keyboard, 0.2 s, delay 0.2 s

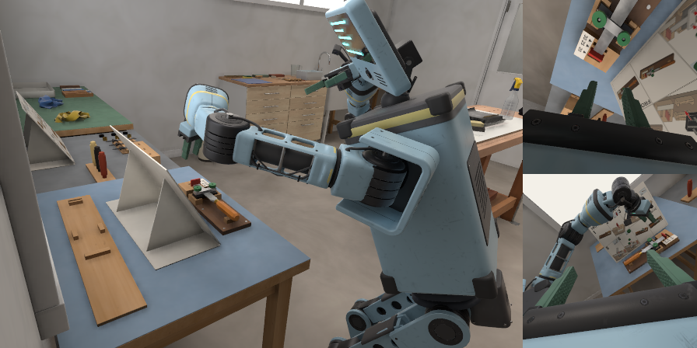R 191 149 1086, -80 37 -47, -35 34 87, 110. L -210 387 1056, -26 94 22, -55 5 -84, 40. Base. Camera 567, 3 39 92, 100 -7 0

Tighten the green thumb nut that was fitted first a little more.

esc
